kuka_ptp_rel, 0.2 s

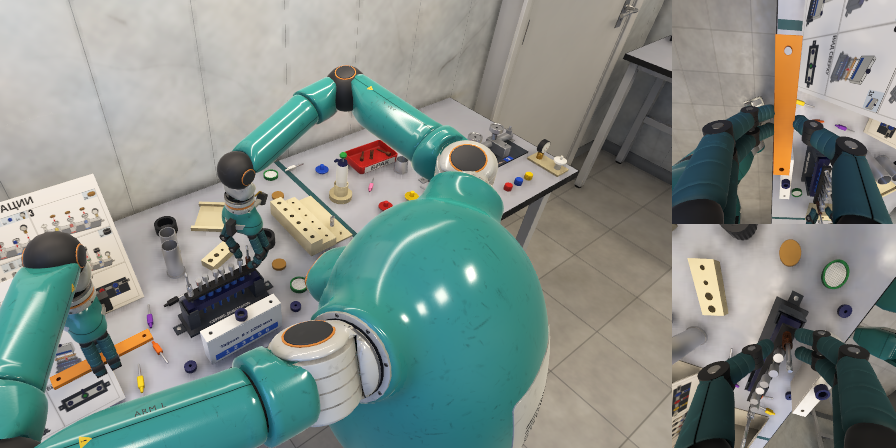R joints 103 42 -88 106 95 -76 -104, 408 -33 126, 0 0 -100, -99 -13 0, 23, tips 0 -20 145, 12 20 146, -12 20 146. L joints 76 87 -58 116 -82 90 28, 402 323 194, 0 0 -100, 94 -34 0, 17, tips 0 17 145, 12 -16 146, -12 -16 146. Torso joints 474. Base. Camera -146 509 924, 38 -63 -67, -84 -55 4

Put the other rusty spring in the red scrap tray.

R: PTP_REL {A1 -0.56, A2 -0.30, A3 -0.31, A4 -0.10, A5 -0.70, A6 0.39, A7 0.17}
R: GRIP(22.9)
L: GRIP(1.5)
